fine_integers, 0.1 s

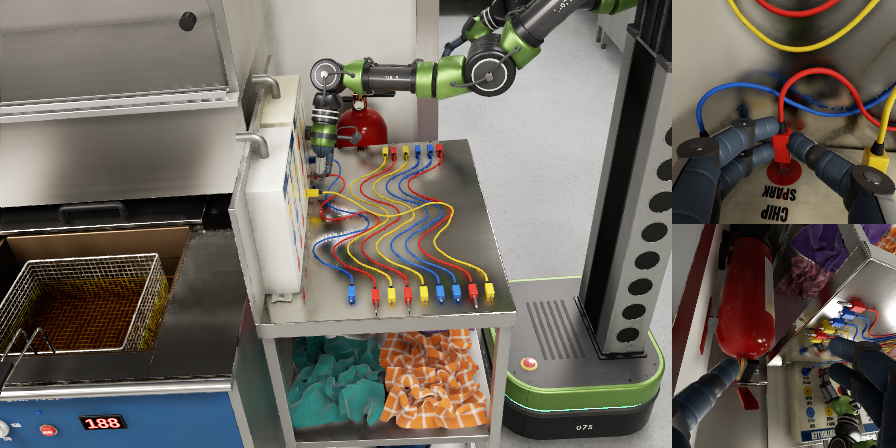R 345 -209 143, 62 29 -73, -42 91 0, 71, tips 0 -45 145, 12 44 147, -12 44 147. L 690 103 49, 13 -19 -97, 16 97 -17, 6, tips 0 10 144, 12 -12 146, -12 -13 147. Base. Camera 580 1410 878, 6 -80 -60, -100 0 -9
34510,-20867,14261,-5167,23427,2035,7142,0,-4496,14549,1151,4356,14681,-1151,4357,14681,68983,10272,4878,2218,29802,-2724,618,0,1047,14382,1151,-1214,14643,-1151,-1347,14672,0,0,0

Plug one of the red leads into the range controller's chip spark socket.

34547,-20875,14238,-5167,23425,2036,7188,0,-4500,14553,1151,4391,14690,-1151,4391,14690,70482,10247,4924,2238,29605,-2633,0,0,-1053,13282,1151,585,13793,-1151,653,13822,8,0,0
